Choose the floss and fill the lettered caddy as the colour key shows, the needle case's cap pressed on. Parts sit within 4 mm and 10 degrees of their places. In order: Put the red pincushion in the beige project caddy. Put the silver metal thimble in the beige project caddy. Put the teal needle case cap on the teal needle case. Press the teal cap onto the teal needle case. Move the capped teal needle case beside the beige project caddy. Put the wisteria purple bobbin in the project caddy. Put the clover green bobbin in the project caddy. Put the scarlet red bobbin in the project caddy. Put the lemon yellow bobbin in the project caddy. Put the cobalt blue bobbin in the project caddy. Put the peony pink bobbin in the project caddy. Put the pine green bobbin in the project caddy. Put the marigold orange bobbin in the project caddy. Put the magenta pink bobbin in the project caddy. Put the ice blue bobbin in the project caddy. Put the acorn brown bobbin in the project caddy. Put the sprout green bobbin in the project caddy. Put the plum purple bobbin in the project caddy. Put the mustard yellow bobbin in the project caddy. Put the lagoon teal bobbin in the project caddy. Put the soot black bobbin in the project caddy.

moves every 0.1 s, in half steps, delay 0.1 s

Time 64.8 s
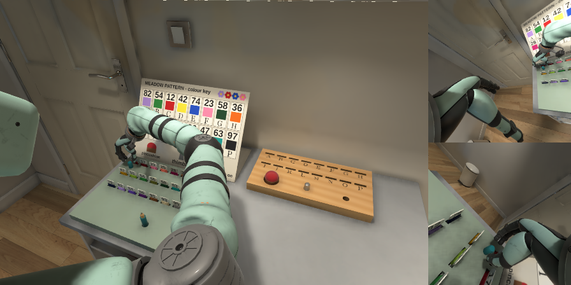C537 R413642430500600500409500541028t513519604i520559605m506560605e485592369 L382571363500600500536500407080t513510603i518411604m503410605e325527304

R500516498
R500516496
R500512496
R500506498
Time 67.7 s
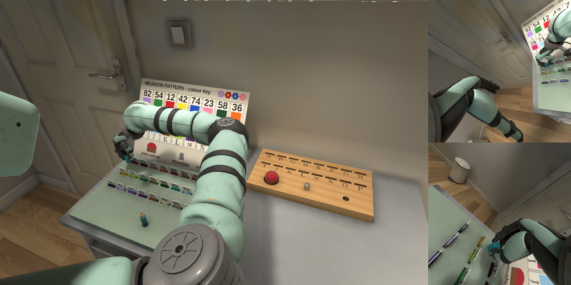C537 R419631416500600501418500558008t513529604i520551605m505548605e505577367 L382571363500600500536500407080t513510603i518411604m503410605e325527304

R527496430498538500500
R527498434498538500500
R527496436498538500500
R527498436498538500500
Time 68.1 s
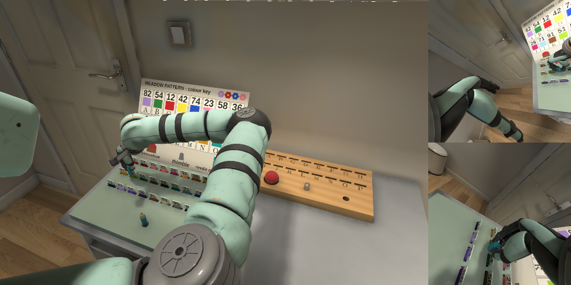C537 R425630401499600501438499578008t513529604i520551605m505548605e512572364 L382571363500600500536500407080t513510603i518411604m503410605e325527304

R527498436498538498500
R527498434498536498500
R527498432500536498500
R529498428500536498500
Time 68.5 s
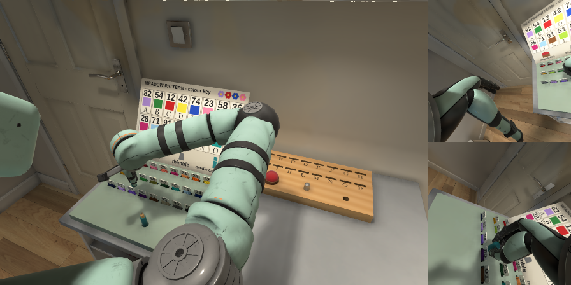C537 R431630389499600500459500591008t513529604i520551605m505548605e514569363 L382571363500600500536500407080t513510603i518411604m503410605e325527304

R531498424498536498500
R527500432498530498500
R522502443500520498500
R515506461500512498500
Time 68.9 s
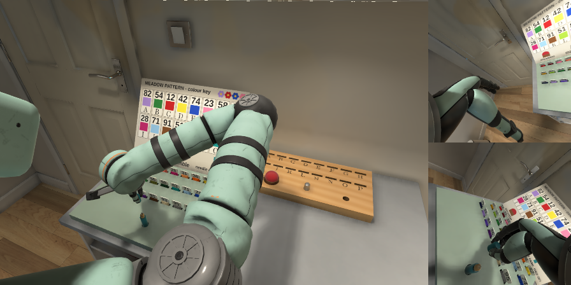C537 R437631374499600500483500599008t513529604i520551605m505548605e511565363 L382571363500600500536500407080t513510603i518411604m503410605e325527304

R510508477498508500500
R505506488
hold
R500496498500500498500
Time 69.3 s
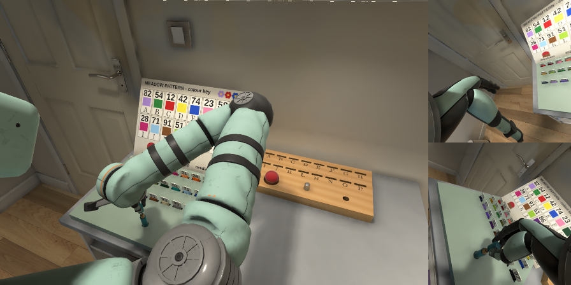C537 R439632368499600500490500599008t513529604i520551605m505548605e510564364 L382571363500600500536500407080t513510603i518411604m503410605e325527304

R500496498
hold
hold
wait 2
R498498498
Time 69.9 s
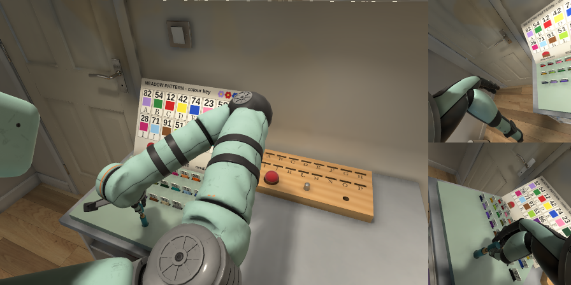C537 R439632368500600500490500599008t513529604i520551605m505548605e509564364 L382571363500600500536500407080t513510603i518411604m503410605e325527304

hold
hold
hold
Rt500510496i498492497m501497499
hold
